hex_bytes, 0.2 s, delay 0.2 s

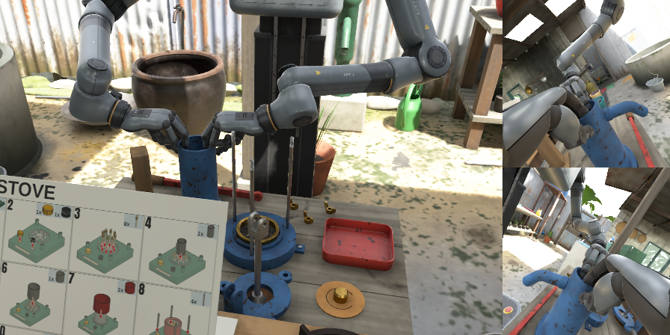R -165 512 950, 49 87 6, 86 -48 -17, 1, tips 17 39 122, 24 57 124, 6 55 124, -14 43 57. L -82 514 946, -48 87 11, 88 48 4, 1, tips 17 -37 122, 24 -57 124, 6 -53 124, -14 -43 57. Base. Camera 685, 0 51 86, 100 0 0

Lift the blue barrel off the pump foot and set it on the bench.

800800800800800800F4B8007E480180081C80180081C801800800800800800800800800800F1A7FD8168068007D58048007D5803800800800800800800
